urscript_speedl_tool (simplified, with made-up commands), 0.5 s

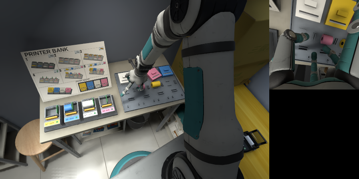R 75 714 518, -6 97 23, 91 15 -38, 52, tips 0 -34 146, 113 -37 129, 20 27 146, -20 27 147, -112 -36 130. Base. Camera 815, 8 83 55, 100 -10 0

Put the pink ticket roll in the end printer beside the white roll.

speedl(in_tool([0.066, 0.066, 0.029, 0.06, 0.04, 0.70]), a=5)
rq_move(172)
set_thumb([0.000, 0.000, 0.000])
set_index([0.000, 0.000, 0.000])
set_middle([0.000, 0.000, 0.000])
set_ring([0.000, 0.000, 0.000])
set_little([0.000, 0.000, 0.000])
set_base([0.000, 0.000, 0.000])
